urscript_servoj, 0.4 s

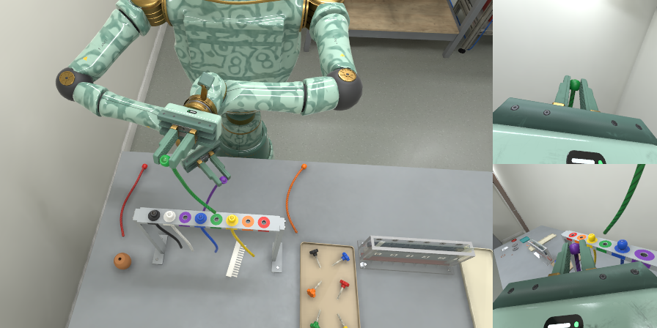R joints 72 40 -95 119 -10 -41 -77, 498 1 371, 70 70 -13, 71 -71 0, 18. L joints 95 10 -86 95 12 -84 -65, 602 -65 629, 94 -23 25, -24 -97 0, 18. Torso joints 441. Base. Camera 887 95 1109, -51 -4 -86, -7 100 0
servoj([1.2653, 0.7008, -1.6519, 2.0686, -0.1703, -0.7120, -1.3385]) # right
rq_move(212) # right
servoj([1.6603, 0.1720, -1.5031, 1.6512, 0.2170, -1.4649, -1.1373]) # left
rq_move(212) # left
set_torso([0.441])
set_base([0.000, 0.000, 0.0000])

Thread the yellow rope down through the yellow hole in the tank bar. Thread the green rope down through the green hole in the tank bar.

rq_move(254) # right
servoj([1.6449, 0.1715, -1.5090, 1.6575, 0.2025, -1.4748, -1.1272]) # left
rq_move(254) # left
set_base([0.000, 0.000, -0.0001])
